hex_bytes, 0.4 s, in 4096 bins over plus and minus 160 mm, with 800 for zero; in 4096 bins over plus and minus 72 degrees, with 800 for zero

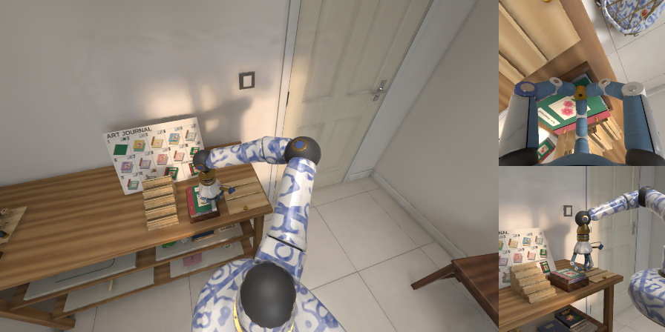R -153 706 492, 0 100 0, -69 0 -72, 16, tips 0 -19 131, 13 7 131, -13 6 132. Base. Camera 1601, 0 70 71, 100 0 0

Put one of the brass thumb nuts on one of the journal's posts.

6AE98D7DE7FD8023BCFE0800800800800800800808811806800800800
